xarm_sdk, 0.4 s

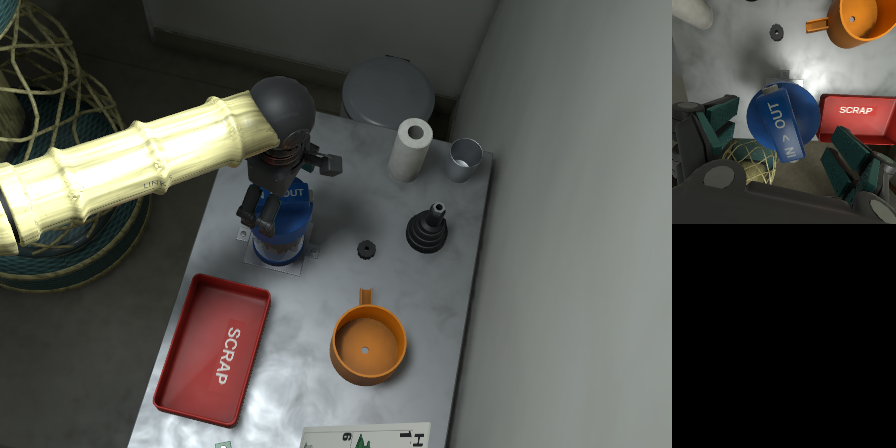R 779 -175 199, 0 0 -100, -11 -99 0, 109. Base. Camera 961 -616 1213, -8 39 -92, 93 36 7
arm.set_servo_cartesian([779.2, -175.3, 198.6, -179.8, 0.1, -6.4])
arm.set_gripper_position(827)
base.move(0.0, 0.0, 0.0)

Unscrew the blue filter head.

arm.set_servo_cartesian([778.9, -175.3, 201.3, -179.8, 0.2, -55.2])
arm.set_gripper_position(847)
